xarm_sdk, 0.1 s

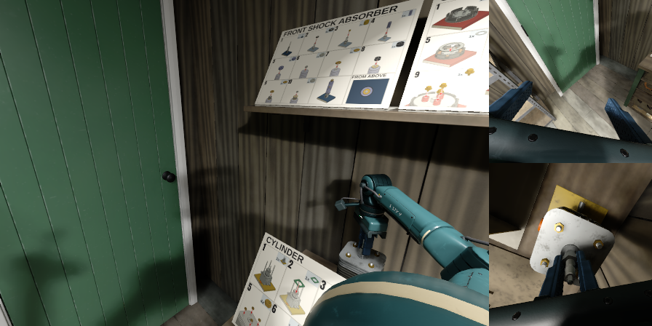R 172 -744 246, 0 0 -100, 56 -83 0, 20. L 418 265 499, 68 -51 -53, -73 -55 -41, 110. Base. Head -50 17. Camera 89 -71 692, 62 -73 -29, -76 -64 0
right.set_servo_cartesian([172.3, -743.6, 245.8, -179.7, 0.1, 33.8])
right.set_gripper_position(151)
left.set_servo_cartesian([418.1, 264.9, 498.7, -141.8, -48.0, -83.2])
left.set_gripper_position(850)
base.move(0.0, 0.0, 0.0)
head.move(-49.9, 16.9)

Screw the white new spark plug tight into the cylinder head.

right.set_servo_cartesian([172.3, -743.6, 245.9, -180.2, -0.1, 7.2])
right.set_gripper_position(0)
left.set_servo_cartesian([418.0, 265.2, 498.7, -141.8, -48.0, -83.2])
base.move(0.1, -0.1, 0.0)
